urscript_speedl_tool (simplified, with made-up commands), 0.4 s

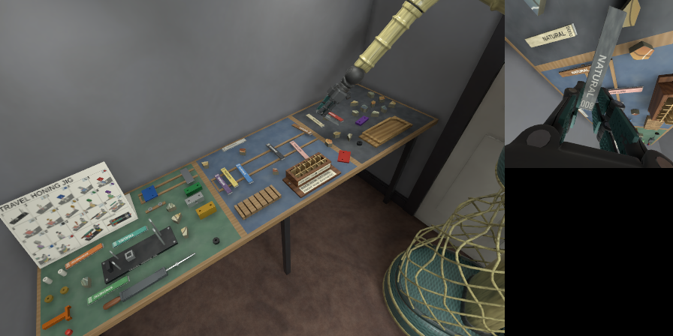R 288 789 1181, -59 81 3, -4 1 -100, 24. Base. Camera 954, -8 71 70, 99 11 0

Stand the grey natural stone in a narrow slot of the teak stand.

speedl(in_tool([-0.130, 0.247, -0.003, 0.51, -0.61, 0.49]), a=5)
rq_move(222)
set_base([0.000, 0.000, 0.002])
